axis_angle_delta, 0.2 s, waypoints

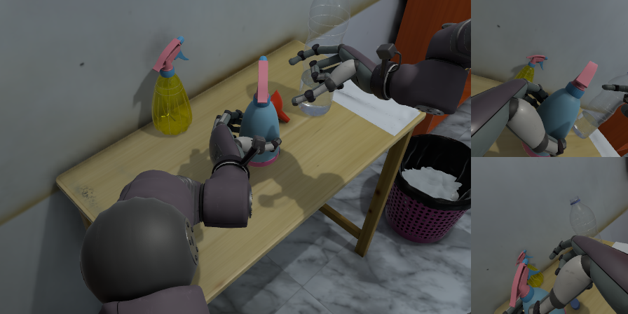R 565 -443 250, 66 62 -42, 70 -71 5, 65, tips 15 -13 140, 15 98 141, 6 35 80, -9 32 70, -22 32 63. L 594 -379 141, 8 -92 -38, -100 -6 -8, 70, tips 15 -1 140, 20 -85 141, 4 -86 141, -13 -86 136, -28 -84 121. Camera 119 154 820, 49 -48 -73, -69 -72 1

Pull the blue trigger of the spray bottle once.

right position: 0.0 0.0 0.0; thumb: 0.0 0.0 0.0; index: 0.0 0.0 0.0; middle: 0.1 0.0 0.0; ring: 0.0 0.0 0.1; little: 0.0 0.0 0.0
left position: 0.0 -0.1 0.2; gripper: 5.5; thumb: 0.2 -3.5 -0.4; index: 0.0 1.7 -0.3; middle: 0.0 1.2 -0.2; ring: 0.1 0.5 -0.1; little: 0.0 0.0 0.0
